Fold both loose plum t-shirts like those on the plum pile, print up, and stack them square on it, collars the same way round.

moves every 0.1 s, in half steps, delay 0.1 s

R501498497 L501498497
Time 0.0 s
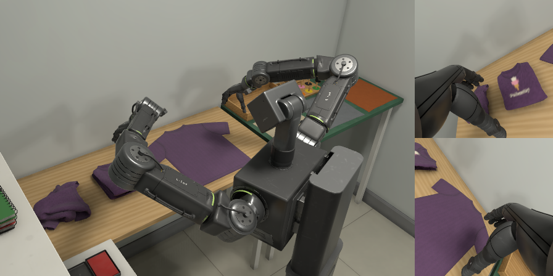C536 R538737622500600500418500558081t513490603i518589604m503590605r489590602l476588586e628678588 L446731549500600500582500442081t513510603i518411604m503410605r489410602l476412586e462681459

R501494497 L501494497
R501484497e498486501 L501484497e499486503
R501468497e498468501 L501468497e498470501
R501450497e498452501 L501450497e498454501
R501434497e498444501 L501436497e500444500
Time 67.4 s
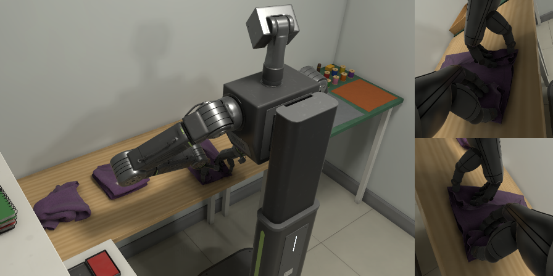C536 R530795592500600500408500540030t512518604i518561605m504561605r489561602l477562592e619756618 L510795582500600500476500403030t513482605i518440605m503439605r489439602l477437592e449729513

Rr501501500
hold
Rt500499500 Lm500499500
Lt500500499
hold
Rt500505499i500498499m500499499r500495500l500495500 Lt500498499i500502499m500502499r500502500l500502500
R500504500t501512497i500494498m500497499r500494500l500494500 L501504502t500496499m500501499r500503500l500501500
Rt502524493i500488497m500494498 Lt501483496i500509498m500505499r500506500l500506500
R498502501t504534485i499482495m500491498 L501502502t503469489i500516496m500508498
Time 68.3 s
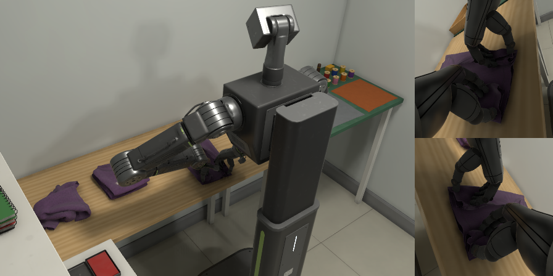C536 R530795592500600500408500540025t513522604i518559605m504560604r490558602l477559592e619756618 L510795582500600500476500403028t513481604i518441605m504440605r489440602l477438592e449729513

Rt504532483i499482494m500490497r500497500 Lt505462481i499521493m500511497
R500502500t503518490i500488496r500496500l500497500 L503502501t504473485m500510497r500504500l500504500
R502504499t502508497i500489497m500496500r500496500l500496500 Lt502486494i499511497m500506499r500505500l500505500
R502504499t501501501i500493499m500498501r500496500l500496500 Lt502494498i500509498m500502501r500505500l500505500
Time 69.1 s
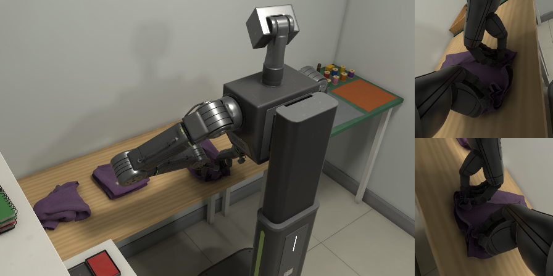C536 R530796592500600500408500540000t513538601i518551604m503551604r490549602l477550592e619756618 L510796582500600500476500403000t513462601i518450604m504451604r489451603l477450592e449729514

Rt500494502i500499500m500501501r500499500 Lt500505502i500501500r500501499
R502504499t500492502i500501500m500503501r500503500l500503500 Lt500507502i500498500m500497501r500497500l499497500
Rt500490502i500502500r500504500l500505500 L502504499t499509503i500497501m500496502r500495500l500495500
R500506500t500490503i500503501r500505500l500506500 Lt499509502i500496501r500494500l500494500
Rt500497501i500500501m500501501r500499501l500499500 L501504502t499506502i500498502m500498502r500498500l500498500
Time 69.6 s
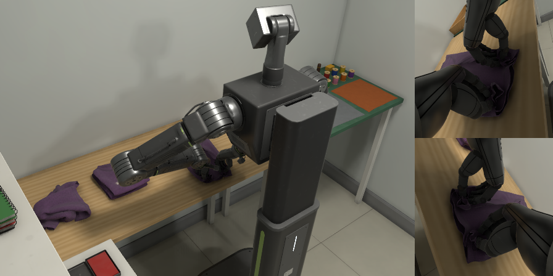C536 R530796592500600500408500540006t513533602i518552605m503551604r490550601l477553592e618756618 L510796582500600500476500403006t513469603i517450604m504450604r489450602l477448592e449729514

R498504501t501508498i500494498m500498500r500497501l500496500 L502504504
Rt503518493i499488496m500495499 Lt500504501i501498501
Rt503521490i499487495m500495498 L501504502t500504501m500497501
Rt505527483i499484492m500492497r500499500l500499500 Lt500497500i500501500m500500501r500505500l500505500
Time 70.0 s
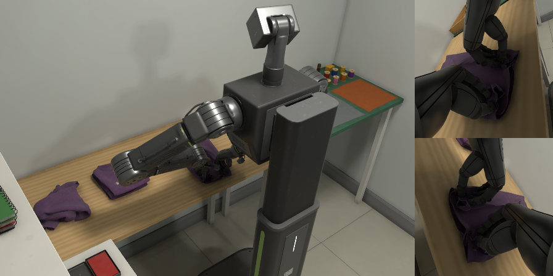C536 R529796592500600500408500540000t513536601i518549604m503550604r490548602l477550592e618757618 L510795583500600500476500403008t512472604i517451605m504450605r489448602l476447592e449729514

R501504502t505525484r500499500l500499500 Lt501487496i500506498m500502499r500507500l500507500
Rt505523487i500484493l500498500 Lt502478491i499511496m500505498
Rt505520489i502484494m501494498r500499500 Lt503476489i499513495m500506497r500504499l501504499
R500504500t507526483i502480492m501492497r499499500 L500502500t504472484i499516493m500507497
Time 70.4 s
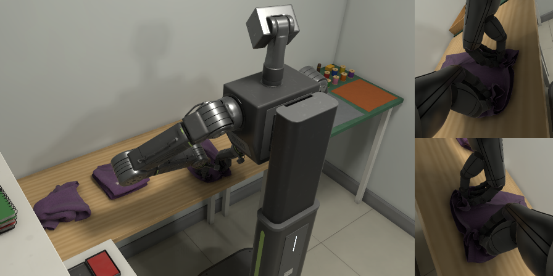C536 R529796592500600500408500540000t511539601i514550604m503549604r490547602l477548592e618757618 L510796583500600500476500403000t513465602i517454604m504453603r489455603l476453592e449730514

Rt507528482i502479491m501491497r499498500l500499500 L501502502t505471482i499518492m500506498
R498504501t507528481i500478490m501490496 L501504502t506468479i500520490m500506497r500502500l500501500
Rt506527481l500499500 L502504504t506467478i500522489m501507497l500502500
Rt507527481r500499500l500499500 Li499522489m501507497r500502500
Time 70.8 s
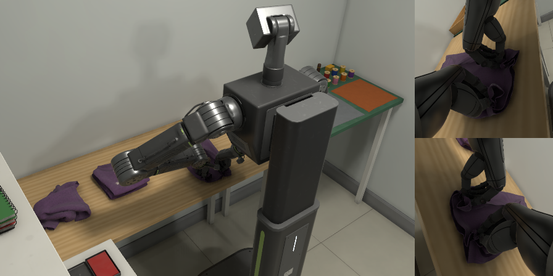C536 R529796592500600500408500540000t511541600i517549605m503549604r489545602l477547592e618757618 L510795583500600500476500403000t512463602i517453605m503458602r489456602l477455591e449730515

Rm501489496l500499500 Lr500502500
Ri499478489 Li499523489m500506497l500501500
Rr500499501 Lt508470479l500501500
Rt507528480l500499500 Lm500506497r500501500
Li498523488l500501500
Lt507469479i498524488m500507497r500501500l500501500
hold
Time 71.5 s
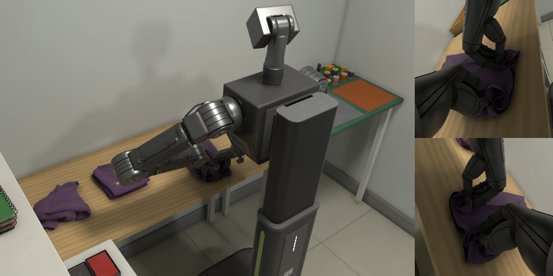C536 R529796593500600500408500540000t512541600i518549605m504548604r489544602l476545592e617757618 L511795584500600500476500403000t511460601i518453605m504459603r489459602l477457591e449730515

Lr500501500
Lt508469478i497525487r500501500l500501500
Lr500502500
Ll500501500
Lm502507496l500501500
hold
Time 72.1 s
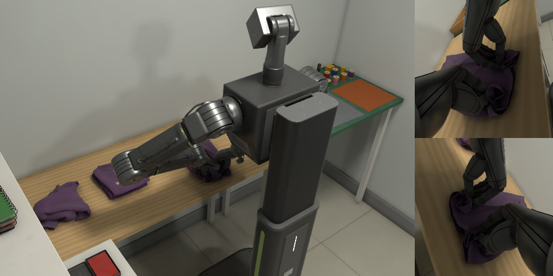C536 R529796593500600500408500540000t512541600i518549605m504548604r489544602l476545592e617757618 L511795584500600500476500403000t511458601i519454606m502460603r489461602l477459591e449730515

hold
R504498503 L499500498m502506497
R506492504 L497494499
R507486505 L496488500
R510480506i498478489 L496482500m501507496
R512474505m500488495 L495476498t507471479
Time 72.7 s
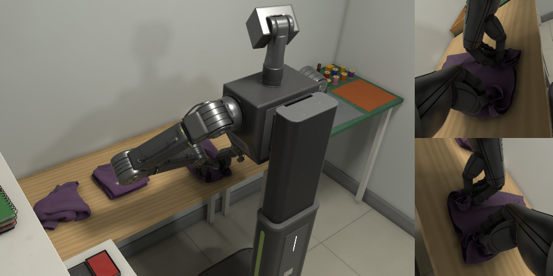C536 R529795593500600500408500540000t512541600i518549605m504549605r489544603l476545592e618756619 L510795584500600500476500403000t512458601i519454606m503460603r489461602l477459591e449729515

R512472505r500499500 L495476498
R512474505t506528480 L496476497i496525487l500501500
R509478505i498477489l500499500 L497480499t506484488i498517491
R506486504 L497486499t506487490i498514492
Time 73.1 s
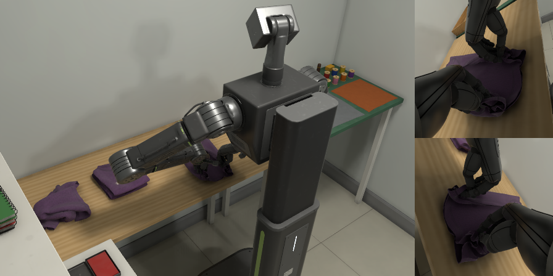C536 R531790594500600500408500540000t512543600i519548605m502548605r489543603l476545592e619755620 L509791584500600500476500403000t511444594i517464602m503463601r489461602l476460591e448727514

hold
Rt507528480m502488494r500499500 Li498515491
Ri499477488 L502498499
Lm501504498
Rl501499500
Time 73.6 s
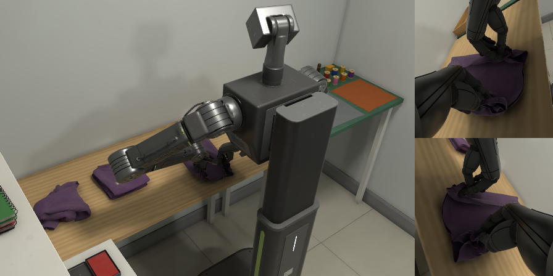C536 R531789595500600500408500540000t512543600i518548605m503548605r489542603l477544592e620755620 L509789584500600500476500403000t511445594i517464602m503463601r489461602l476460591e447726514

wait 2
R504500500500498500500 L501504497
R511500504500492500500 L503510496
R519502506500488500500 L504516494
R524502508501484502500 L505518496
R528504511500482500500 L505518496
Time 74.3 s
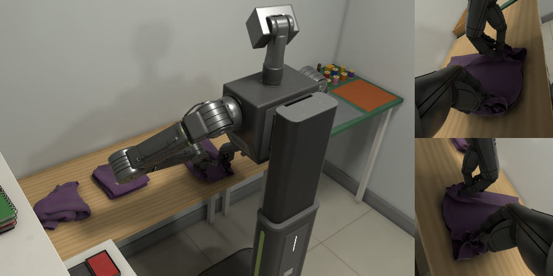C536 R532789595500600500408500538000t512543600i518548605m503548605r489542603l477543592e621754622 L509790583500600500476500403000t511445594i517464602m503463602r489461602l476460591e448727514

R529504510500482500500 L505518496
R529506510500480500500 L504516498
R532506511500480500500 L504512498
R532508511498480501500 L502510499
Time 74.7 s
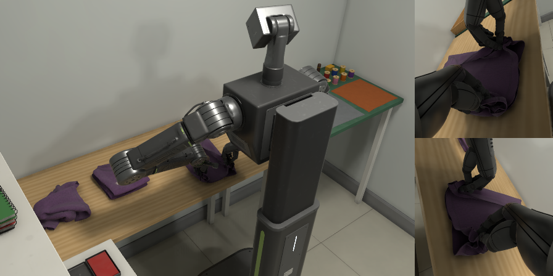C536 R536790597500600500404500528000t512543600i518548605m503548605r489542603l477543592e626750626 L509793583500600500476500403000t511445594i517464602m503463602r489461602l476460591e448728513

R532508511498482501500
R529508510500484500500
R527508509500486500500
R526508507500486500500
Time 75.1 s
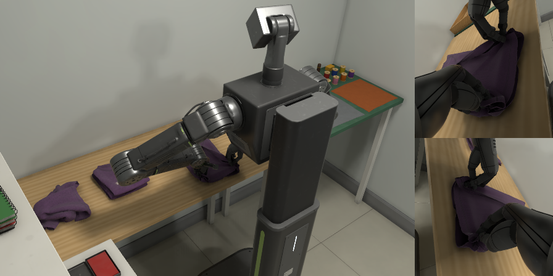C536 R541791599500600500402500518000t512543600i518548605m503548605r489542603l477543592e632744629 L509795583500600500476500403000t511445594i517464602m503463601r489461602l476460591e449729513

R524508508500488500500 L502500499
R519508506500490500500
hold
R507502501
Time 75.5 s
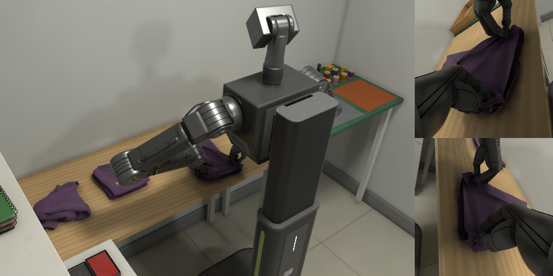C536 R545793600500600500401500512000t512543600i518548605m503548605r489542603l477543592e635740631 L509795583500600500476500403000t511445594i517464602m503463601r489461602l476460591e449729513

hold
hold
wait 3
R500504500
R499508498
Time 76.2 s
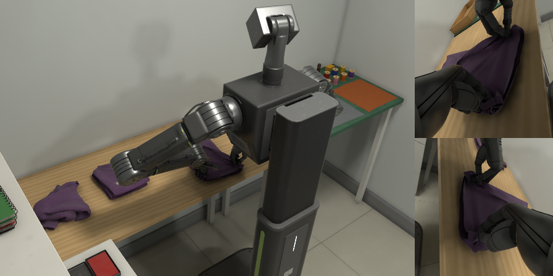C536 R546793600500600500401500510000t512543600i518548605m503548605r489542603l477543592e636739632 L509795583500600500476500403000t511445594i517464602m503463601r489461602l476460591e449729513

R499510498
R501510497
R501508497
hold
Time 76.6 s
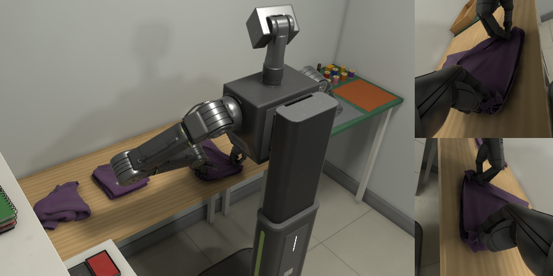C536 R545794600500600500401500510000t512543600i518548605m503548605r489542603l477543592e635740631 L509795583500600500476500403000t511445594i517464602m503463601r489461602l476460591e449729513

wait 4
R502500499
hold
L502502499
R502502499
hold
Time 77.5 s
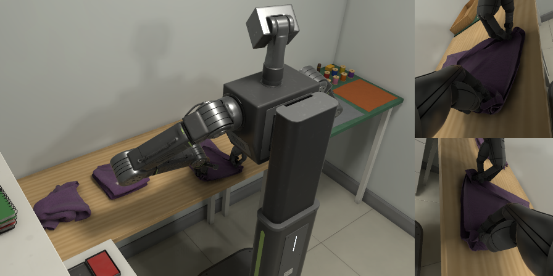C536 R545795600500600500401500510000t512543600i518548605m503548605r489542603l477543592e635740631 L509795583500600500476500403000t511445594i517464602m503463601r489461602l476460591e449729513

hold
Rt506525483i498478490m501489495l500501500 Lt506489492i498512492m501503498l500499500
R502498499t504512494i499486495m501493497r500503500l499503500 Lt504502502i499503498m501498501r500496500l499496501
Rt502495502i499496498m501498499r500505500l499505500 Lt502518509i500493502m500492503r500493500l501494500
R502500499t501488504i499500500m501500500r500506500l499506500 Lt501524510i501489503m500490504r500491500l500492500
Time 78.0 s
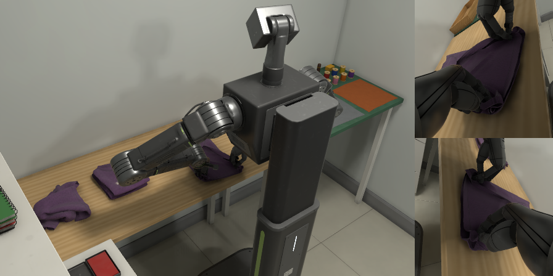C536 R545795600500600500401500510000t512543601i519548606m503548605r489542603l477544592e635740631 L509795583500600500476500403000t511445594i517464602m503463602r489461602l476459592e449729514

Rt501487504i498499499l500504500 L501500497i500489503m500489504
Rt501488503 Li500488503m500488504l500495500
Rt501492502 Lt501522509i500487503m501487504
L502502499i500486503m500487503
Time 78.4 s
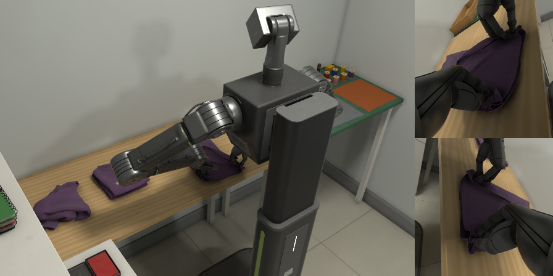C536 R545795600500600500401500510004t512531604i517548605m503548605r489548603l476550592e636740631 L509795583500600500476500403000t512447595i518459603m503459603r489452602l476452592e449729513

Rt501494500i501502500m500502500r500502500l500502500 Lt501525510i500483504m501484504r500497500l500497500
R500502500 L500500500i500482504m501483504
Rm500503500 Li499481504m502484504r500498500l500498500
Rt500499500 L500500500i499480503
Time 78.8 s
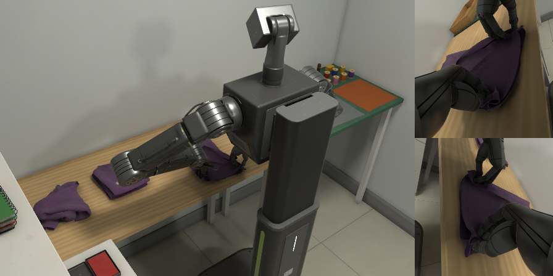C536 R545795600500600500401500510011t513525605i518549605m503549605r489549602l477551592e636740631 L510795583500600500476500403000t512447595i518457603m503452604r489450602l477449592e449729513

Rt500498500i500503501m500505501r500503500l500503500 Lt501526509i499477503m502485503r500498500l500498500
R501500497t500499500i500503500 L502502499i498476503
Rm500505501 Li498476503
Rt499500500 L501502497t501518505i498486501m500492502
